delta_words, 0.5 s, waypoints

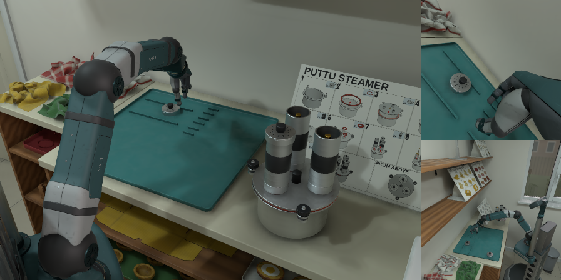R -104 676 1258, 0 100 -1, 31 1 95, 21, tips 15 22 124, 15 72 125, 6 43 74. Base. Camera 781, -1 56 83, 100 2 0

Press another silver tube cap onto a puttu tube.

R left 49 down 40 away 89 tipaway 1 ccw 5 close 1t500500500i500500500m500501500 B500500500
